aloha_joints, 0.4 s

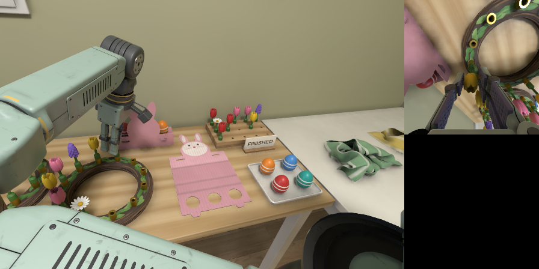R joints -40 106 83 101 88 94 89, 766 -75 89, 23 13 -97, -50 87 0, 30. Torso joints 552. Camera 311 132 455, 49 -66 -58, -77 -64 8
[-0.700, 1.849, 1.450, 1.758, 1.537, 1.636, 1.551, 0.25, 0.552]

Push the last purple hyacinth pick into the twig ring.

[-0.698, 1.857, 1.441, 1.753, 1.528, 1.644, 1.554, 0.27, 0.552]
